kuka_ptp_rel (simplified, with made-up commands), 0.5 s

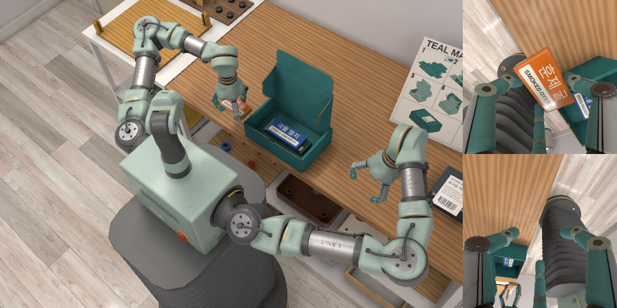R joints 127 73 -110 110 -100 116 12, 378 -360 173, -7 25 -97, -97 19 12, 76, tips 0 -46 146, 40 23 146, -40 23 147. L joints 104 41 -91 127 -112 110 48, 381 162 116, 0 1 -100, 100 -2 0, 66, tips 0 49 147, 32 -19 146, -31 -19 146. Torso joints 311. Base. Camera -287 -612 1346, 35 44 -83, 66 -74 -12

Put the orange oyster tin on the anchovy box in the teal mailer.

R: PTP_REL {A1 -7.32, A2 -0.96, A3 3.99, A4 -11.14, A5 16.74, A6 -5.24, A7 1.95}
R: GRIP(76.0)
L: PTP_REL {A1 -1.83, A2 -17.47, A3 1.22, A4 -9.86, A5 -1.29, A6 -0.52, A7 7.97}
L: GRIP(51.1)
